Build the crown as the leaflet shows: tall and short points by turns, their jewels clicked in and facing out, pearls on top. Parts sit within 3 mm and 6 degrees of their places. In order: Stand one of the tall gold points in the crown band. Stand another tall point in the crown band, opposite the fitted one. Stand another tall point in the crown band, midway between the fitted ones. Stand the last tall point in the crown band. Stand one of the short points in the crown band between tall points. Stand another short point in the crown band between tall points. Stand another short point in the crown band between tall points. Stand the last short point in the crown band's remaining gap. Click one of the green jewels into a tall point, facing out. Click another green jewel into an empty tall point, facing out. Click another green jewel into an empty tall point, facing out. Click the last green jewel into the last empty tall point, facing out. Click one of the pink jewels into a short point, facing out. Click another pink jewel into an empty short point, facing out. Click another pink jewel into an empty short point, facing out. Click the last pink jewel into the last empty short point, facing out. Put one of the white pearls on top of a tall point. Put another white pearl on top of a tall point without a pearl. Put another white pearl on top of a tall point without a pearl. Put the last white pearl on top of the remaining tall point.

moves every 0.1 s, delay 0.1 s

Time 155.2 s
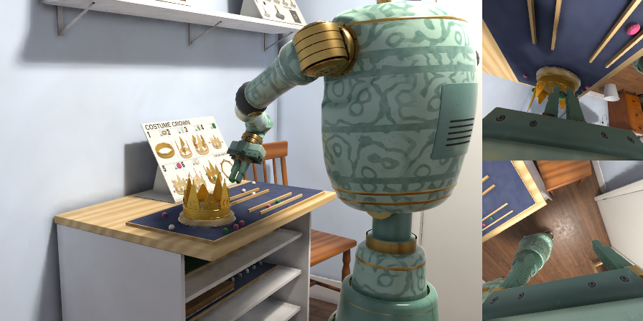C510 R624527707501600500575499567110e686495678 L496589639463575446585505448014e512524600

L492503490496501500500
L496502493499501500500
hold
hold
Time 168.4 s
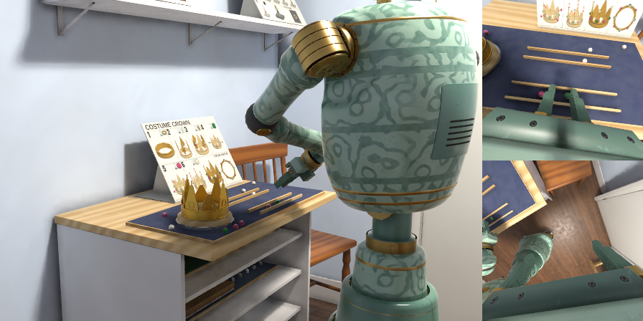C510 R625527707501600500575499567110e686496678 L534597660434564539557508582028e518537596

L498510504504499500500
L497506502
hold
hold
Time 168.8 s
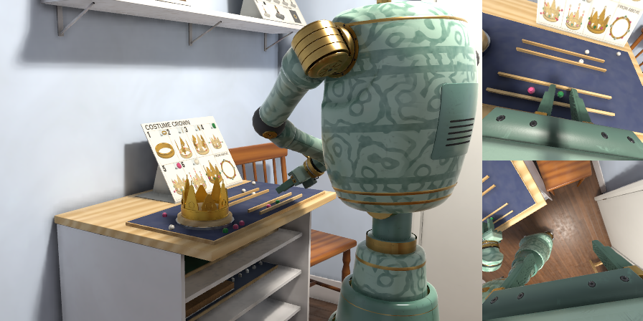C510 R624527707501600500575500567110e686495678 L535601663433560543554500584028e522538596

hold
L498502501
L497506502500501500500
L496510502
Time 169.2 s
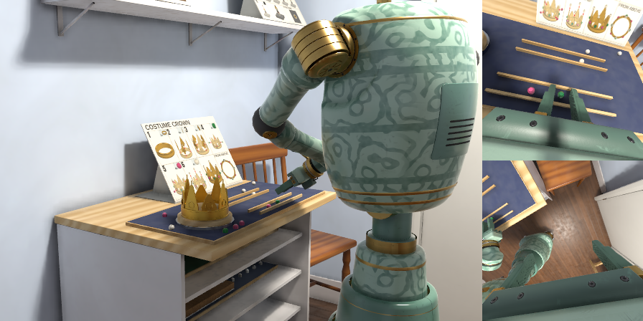C510 R624527707501600500575500567110e686495678 L534602663433560544554500584028e522538596

L495512503
L495512503
L496511503
L497508502
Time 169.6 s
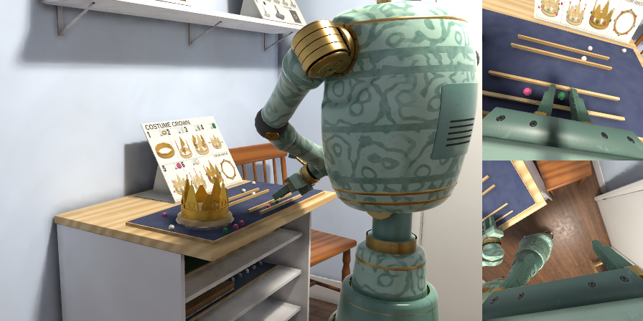C510 R624527707501600500575500567110e686495678 L532608665433560544555500584028e524539596

L498505501
hold
hold
L500500499500500500472
